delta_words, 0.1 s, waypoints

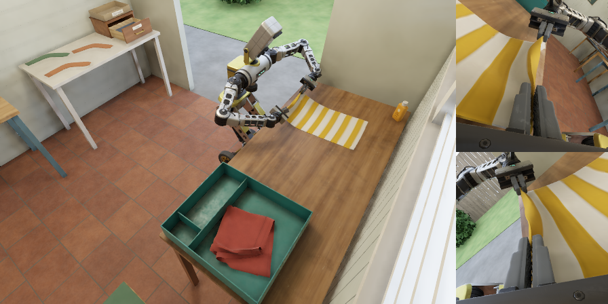R 318 1089 1339, 57 21 79, 66 45 -60, 4. L 455 1090 1523, -60 21 -77, -76 -45 47, 5. Base. Camera 1180, -4 74 67, 100 5 0

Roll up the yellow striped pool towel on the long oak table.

R right 2 up 7 near 2 tipaway 4 cw 1 tipleft 2 close 3 L right 3 up 7 near 2 tipaway 1 ccw 1 tipleft 5 open 2 B500500500
